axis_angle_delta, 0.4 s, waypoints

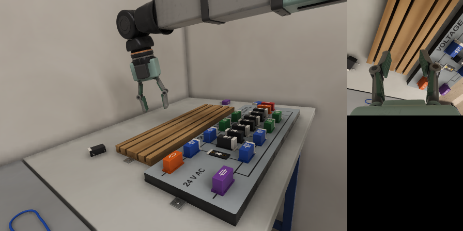R 691 3 118, -6 -11 -99, -86 -50 11, 54. Base. Camera 279 398 256, 63 -72 -30, -77 -63 -9

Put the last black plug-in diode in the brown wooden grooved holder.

position: 8.1 10.4 -2.0; rotation: 0.17 -0.04 0.98 32.1
base: 0.0 0.0 0.0
